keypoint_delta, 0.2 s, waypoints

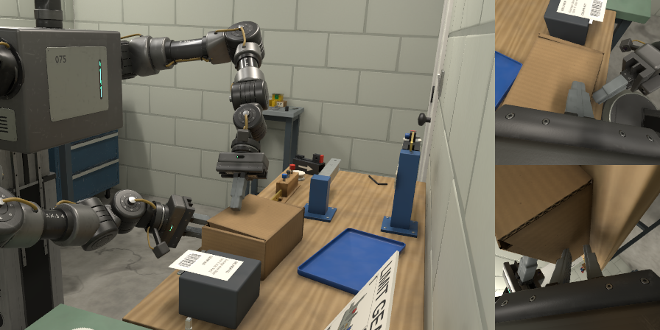R -61 438 994, 86 32 39, -40 90 15, 22. L -9 371 981, -12 77 -63, -94 11 31, 0. Base. Camera 482, 1 27 96, 100 -4 0

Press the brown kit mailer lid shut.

R500500500 L500507500496501501504500498 B500500500
